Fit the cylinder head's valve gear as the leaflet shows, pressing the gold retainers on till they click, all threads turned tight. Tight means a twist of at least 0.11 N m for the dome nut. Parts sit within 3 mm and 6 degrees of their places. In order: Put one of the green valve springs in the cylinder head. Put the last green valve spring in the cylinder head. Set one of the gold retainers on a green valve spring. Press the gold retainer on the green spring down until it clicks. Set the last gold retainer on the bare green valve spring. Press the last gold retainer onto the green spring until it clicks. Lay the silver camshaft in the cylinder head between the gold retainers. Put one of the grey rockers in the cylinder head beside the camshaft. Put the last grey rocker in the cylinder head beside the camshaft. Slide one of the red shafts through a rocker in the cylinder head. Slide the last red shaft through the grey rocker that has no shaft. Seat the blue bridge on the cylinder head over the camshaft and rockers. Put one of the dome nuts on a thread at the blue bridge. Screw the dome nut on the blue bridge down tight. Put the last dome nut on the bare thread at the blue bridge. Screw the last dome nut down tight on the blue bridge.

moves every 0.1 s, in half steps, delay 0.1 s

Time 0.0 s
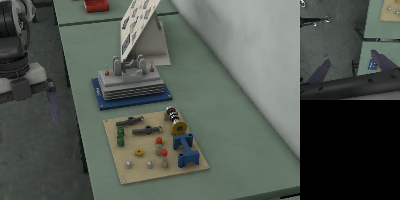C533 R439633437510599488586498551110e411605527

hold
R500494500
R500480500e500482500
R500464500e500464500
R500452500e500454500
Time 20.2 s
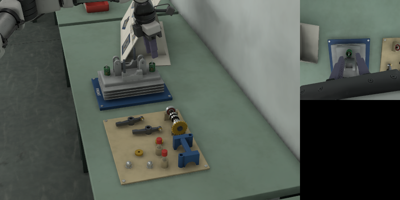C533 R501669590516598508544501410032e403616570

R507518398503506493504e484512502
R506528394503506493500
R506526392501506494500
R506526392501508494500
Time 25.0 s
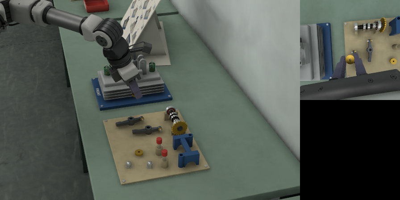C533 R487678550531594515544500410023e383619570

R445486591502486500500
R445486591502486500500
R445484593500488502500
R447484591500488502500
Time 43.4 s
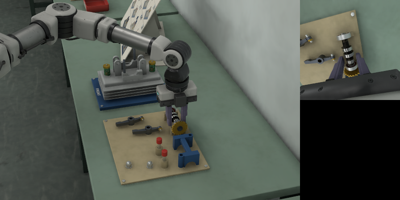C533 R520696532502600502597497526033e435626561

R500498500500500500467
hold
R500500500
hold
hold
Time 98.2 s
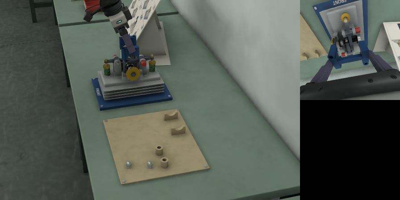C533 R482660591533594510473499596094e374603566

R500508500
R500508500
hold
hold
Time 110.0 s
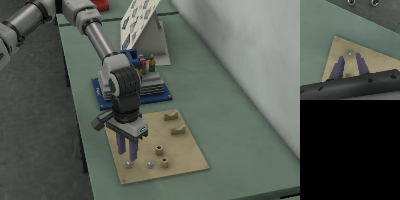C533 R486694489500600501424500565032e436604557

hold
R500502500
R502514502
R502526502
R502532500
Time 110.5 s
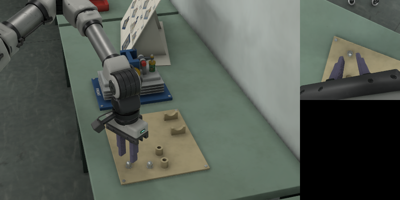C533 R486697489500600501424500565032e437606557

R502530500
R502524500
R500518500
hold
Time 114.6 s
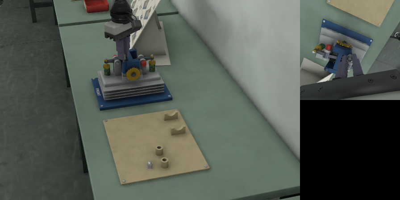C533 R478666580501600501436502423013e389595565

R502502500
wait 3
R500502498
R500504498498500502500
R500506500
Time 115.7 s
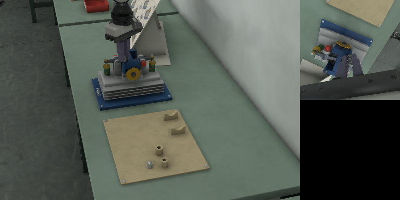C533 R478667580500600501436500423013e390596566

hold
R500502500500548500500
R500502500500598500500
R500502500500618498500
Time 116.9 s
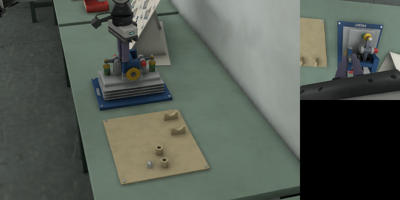C533 R478668580500600501455499589013e389606569

R502502500500620500500e499524504
R502500500500620500500
R502500500500618498500
R502500500500618498500
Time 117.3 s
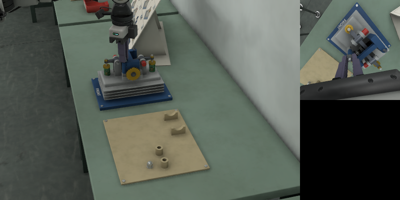C533 R478668580500600501540499592013e388610569

R502500500500620500500
R502500500500620500500
R502500500500618500500
R502500498500618500500
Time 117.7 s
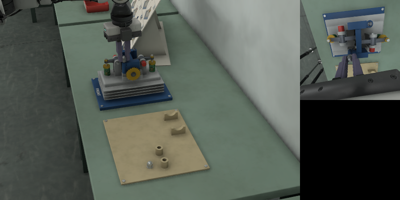C533 R478668580500600501598499518013e388614570

R502500498500618500500
R502500498500618500500
R502500500500618500500
R502500500500618500500
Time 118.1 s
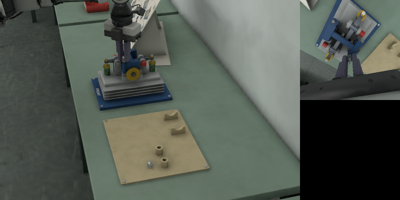C533 R478668580501600501584500445013e388615570

R500500500500610500510
R500500500500570500508
R500500500500526500500
hold
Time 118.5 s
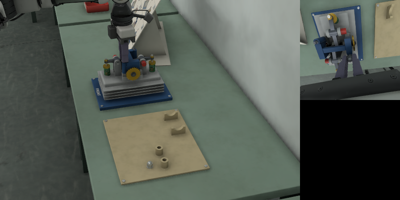C533 R478668580500600501534500406013e388617570

hold
hold
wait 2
R500500500500452500500
R500500500500404500500e500498500
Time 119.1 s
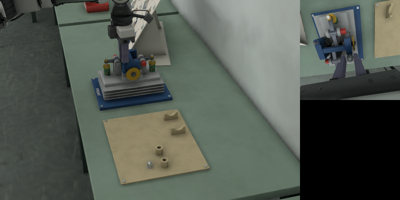C533 R478668580500600501538500407021e388617570

R500500500500384500500
R500500500500382500500
R500498500500382500500
R500498498500382500500
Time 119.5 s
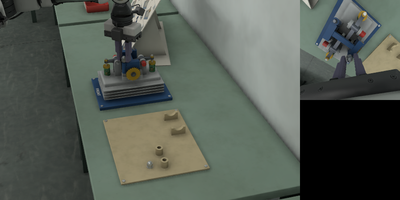C533 R478668580500600501597500478021e388615570

R500500498500382500500
R500500500500382500500
R500500500500382500500
R500500500500382498500
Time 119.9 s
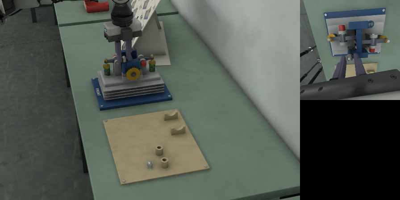C533 R478668580500600501586499551021e388613570

R500500500500382498500
R500500500498382500500
R500500500500382500500e502492500
R500500500500382500500
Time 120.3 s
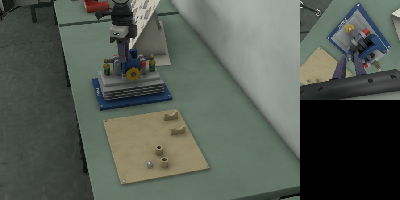C533 R478668580500600501505499600021e388609569

R500500500500382500500
R500500500500382500500
R500500500500384500500
R500498500500384500500
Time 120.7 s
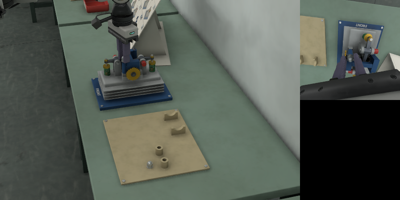C533 R478668580500600501427499568021e388606568

R500500500500382500500
R500500500500382500500
R500500500500382500500
R500500500500382500500
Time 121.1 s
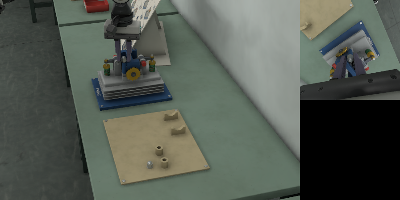C533 R478668580500600501401500488021e389601567

R500500500500382500500
R500500500500390500479
R500500500500430500500
R500500500
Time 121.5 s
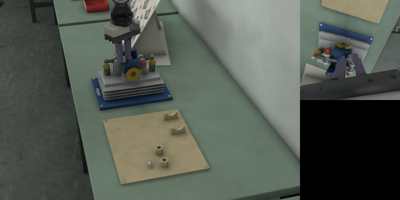C533 R478668580500600501435501424021e390596566

hold
hold
hold
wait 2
R500500500498548500500
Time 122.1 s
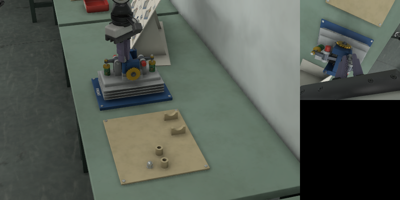C533 R478668580500600501435501424013e390596566

R500500500498596500500e497528509
R500500500500616500500
R500500500500618500500
R500500500500618500500
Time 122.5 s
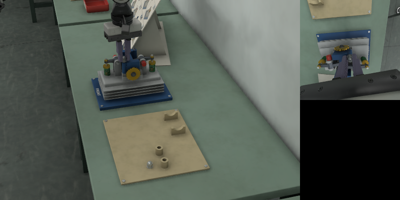C533 R478668580500600501402500480013e389601567

R500500500500618500500
R500500500500618500500
R502498500500618500500
R502498500500618500500
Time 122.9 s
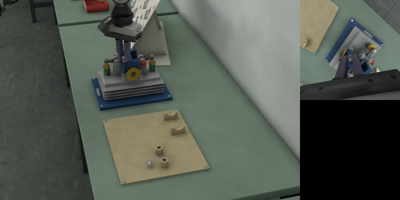C533 R478668580500600501416499554013e389605568

R502498500500618498500
R502498500500618498500
R502498500500618500500
R502498500500618500500
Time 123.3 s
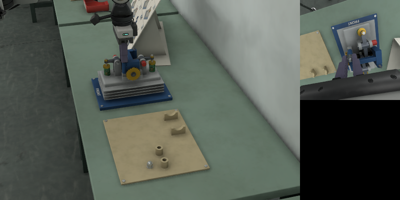C533 R478668580500600501498499600013e388609569

R502498500500618500500
R502498500500618500500
R502498500498618500500
R502498500498618500500
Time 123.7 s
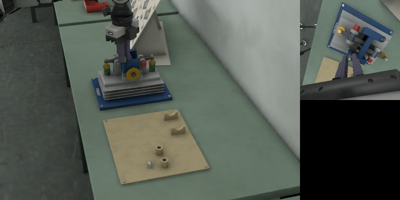C533 R478668580500600501567499574013e388611569

R502498500500618500500
R502498500500618498500
R502498500500618500500
R502498500500618500500
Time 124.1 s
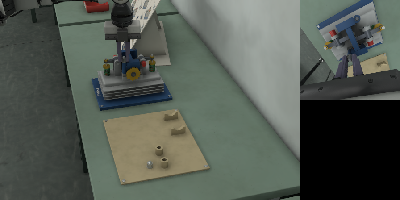C533 R478668580500600501600500496013e388614570

R502498500500618500500
R502498500500616500500
R500498500500610500510
R500498500500570500508
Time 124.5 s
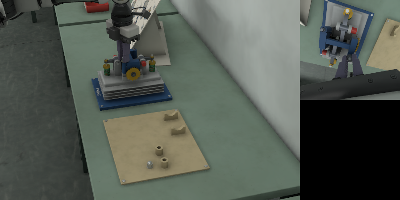C533 R478668580500600501553501415013e388617570

R500498500500526500500
hold
hold
hold
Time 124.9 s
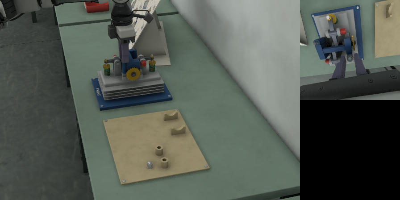C533 R478668580500600501534501406021e388617570

hold
hold
R500500500500452500500e500506502
R500500500500402500500
R502500500500384500500
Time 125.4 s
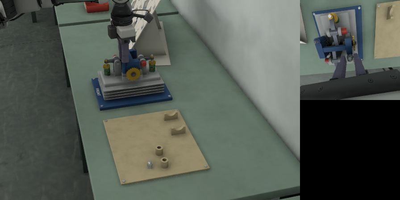C533 R478668580500600501555501417021e388617570

R500500500500382500500
R500500500500382500500
R500500500500382498500
R500500500500382498500
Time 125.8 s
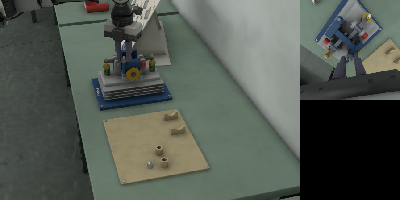C533 R478668580500600501598500478021e389615570

R500500500500382500500
R500500500498382500500
R500500498500382500500
R500500500500382500500
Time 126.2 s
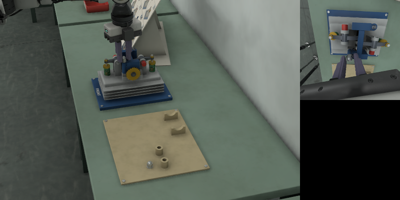C533 R478668580500600501580499561021e388613570

R500500500500382500500
R500500500500382500500
R500500500500384500500
R500500500500384500500e500490498
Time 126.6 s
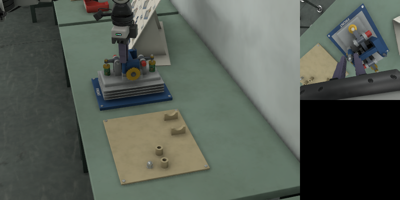C533 R478668580500600501494499600021e389608569

R500500500500382500500
R500500500500382500500
R500500500500382500500
R500500498500382500500
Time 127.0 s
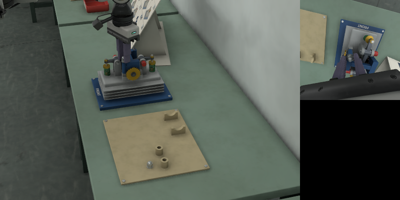C533 R478668580500600501427499568021e389606569

R500500500500382500500
R500500500500382500500
R500500500500382500500
R500500500500382500500
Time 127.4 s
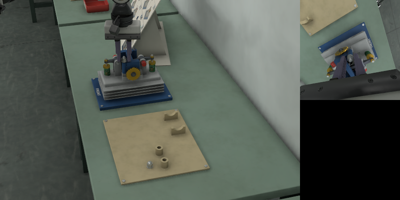C533 R478668580500600501403500477021e389600567

R500500500498390502479
R500500500498430500500e504492497
R500500500500474500500
hold
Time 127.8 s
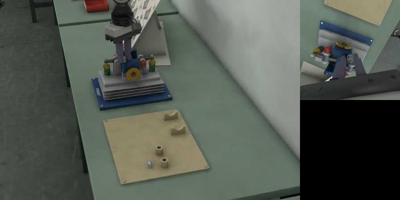C533 R478668580500600500435500424021e390597566

hold
hold
hold
hold
R500500500500550500500
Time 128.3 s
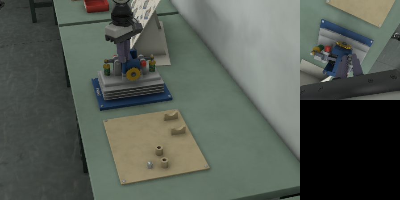C533 R478668580500600500436500423014e390597566

R500500500500598500500
R500500500500616500500
R500500500500616500500
R500500500500618498500
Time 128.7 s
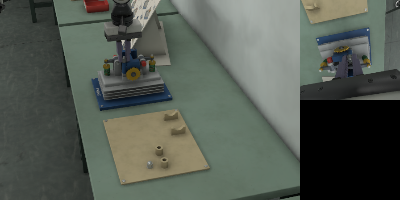C533 R478668580500600500400500491014e389602568

R500500500500618498500
R500500500500618498500
R502500500500618498500
R502500500500618498500
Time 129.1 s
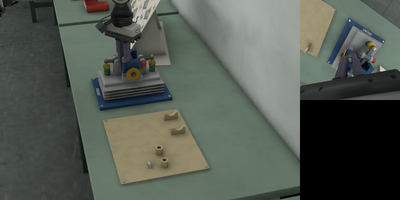C533 R478668580500600501422499562014e389605568

R502498500500618498500
R502498500500618498500
R502498500500618498500
R502498500500618498500
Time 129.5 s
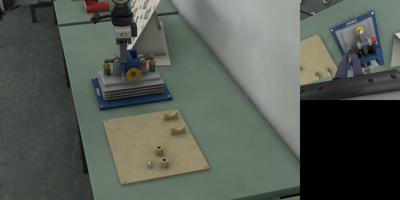C533 R478668580500600501508499600013e388610569

R502498500500618498500
R502498500500618498500
R502498500500618498500
R502498498500618500500
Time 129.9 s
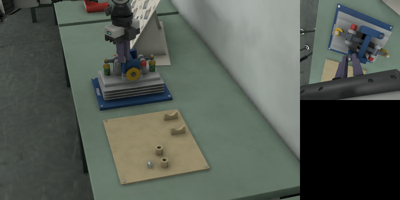C533 R478668580500600501582499558013e388613570

R502498498500618500500
R502498498498618500500
R502498498498618500500
R502498498500618498500
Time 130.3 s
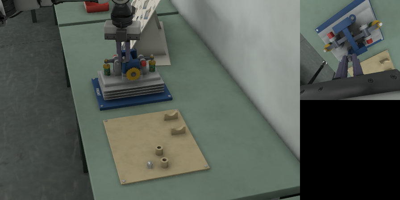C533 R478668580500600501597500474014e388615570

R502498498500618498500
R500498498500618500500
R500498498500610500510
R500498498500570500508
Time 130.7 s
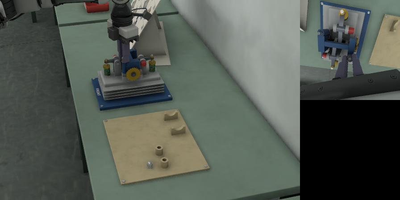C533 R478669580500600501553500415013e388617570

hold
R500498500500504500500
hold
hold
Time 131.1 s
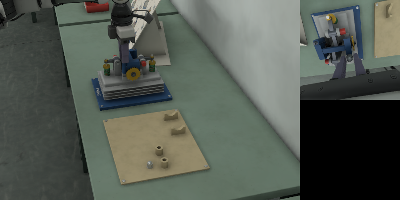C533 R478668580501600501534501406021e388617570

hold
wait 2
R500500500500452500500e498504500
R500500500498402500500
R500500500498384500500
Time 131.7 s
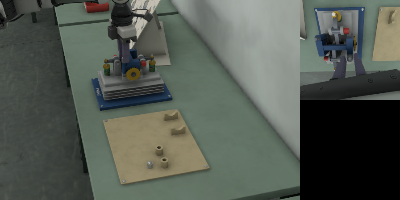C533 R478668580501600501555500417021e388617570

R500500500500382500500
R500500500500382500500
R500500500500382500500
R500500500500382500500
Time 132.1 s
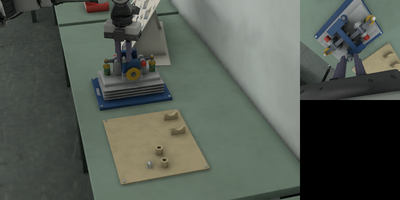C533 R478668580501600501599499489021e388615570

R500500498500382500500
R500500500500382500500
R500500500500382500500
R500500500498382500500e502494500
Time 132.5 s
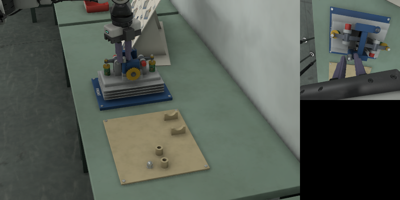C533 R478668580500600501572499569021e388613570

R500500500498382500500
R500502500500382500500
R500500500500384502500
R500500500500384500500
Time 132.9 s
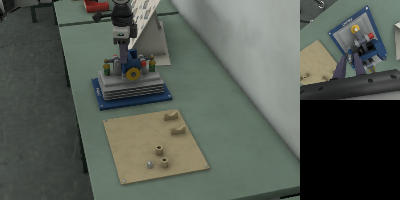C533 R478669580500600501494499600021e388610569

R500500500500382500500
R498500500500382500500
R500500500500382500500
R500500500500382502500
